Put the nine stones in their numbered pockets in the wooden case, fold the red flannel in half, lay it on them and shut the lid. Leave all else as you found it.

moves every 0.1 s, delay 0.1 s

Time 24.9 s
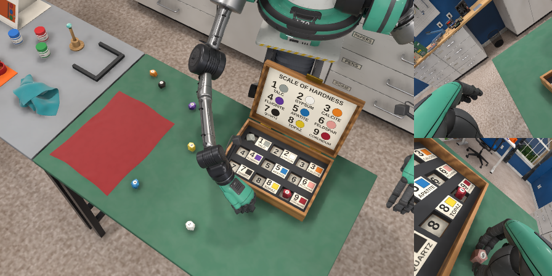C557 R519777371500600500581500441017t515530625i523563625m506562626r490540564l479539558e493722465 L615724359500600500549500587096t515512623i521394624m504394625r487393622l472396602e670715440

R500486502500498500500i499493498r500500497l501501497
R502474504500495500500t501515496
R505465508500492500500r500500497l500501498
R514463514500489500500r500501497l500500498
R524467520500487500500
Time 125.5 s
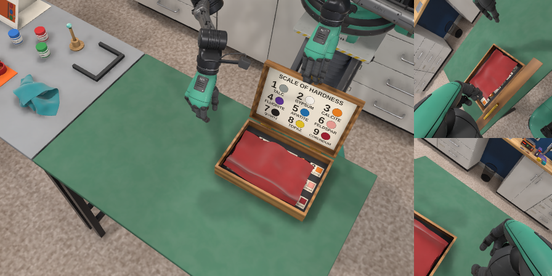C557 R496725418520598508449517415014t515526625i515568626m506544575r490540566l478539559e492701516 L571700443534593516558466574096t515512623i521394624m504395626r487399623l472400605e640651405

Lm500499500
hold
hold
Rt500495500i500504500 L500513497
Rt500490500i500510500 L499527495
Rt500485500i500515500 L499536493
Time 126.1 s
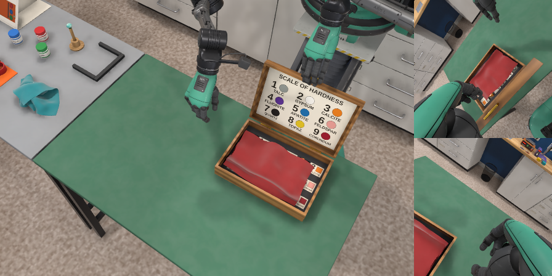C557 R496725418519598508449517415016t515525625i515569626m506544575r490540566l478539559e492701516 L571701442534593516558466574096t515512623i521394624m504394625r487394621l472397603e640652405

Rt500483500i500517500 L499535493
Rt500482500i500517500 L499534494e500513497
Rt500482500i500517500 L498533496e498510497
Rt500483498i500515498e499499500 L498533497
Ri500510498 L497530496
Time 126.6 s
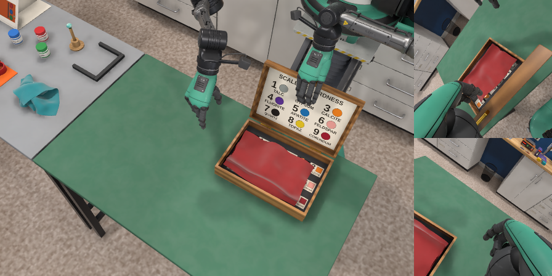C557 R496725418519598508449517415056t515498625i515596626m506544575r490540566l478539559e492701516 L571719439535592516558465574096t515512623i521394624m504394625r487394621l472397603e640659403

L496517493
L494506490
L492496486499500501500
L490492483498500501500
L487487478495499503500t500497501
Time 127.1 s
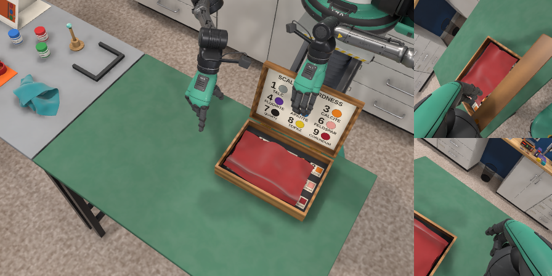C557 R496725419519598508449517415071t515488623i515606624m506544575r490540566l478539559e492701516 L568726436534593515559466573096t515514622i521394624m504394625r487394621l472397603e640662402

L484482474492499505500t500497501
L482480470489500506500
L480481468489500507500
L477484463489500507500
L475490459489500507500e497497501
